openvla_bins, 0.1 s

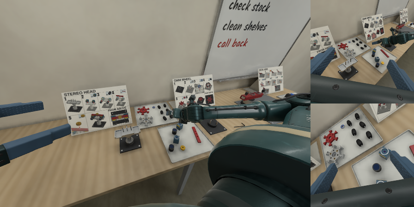R 131 70 613, -13 15 98, 98 17 10, 110. L -223 29 215, 47 -21 86, 85 37 -37, 110. Base. Camera 596, 0 -83 -56

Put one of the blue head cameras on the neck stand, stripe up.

130 138 129 123 130 120 255 128 128 128 128 128 128 255 128 128 128
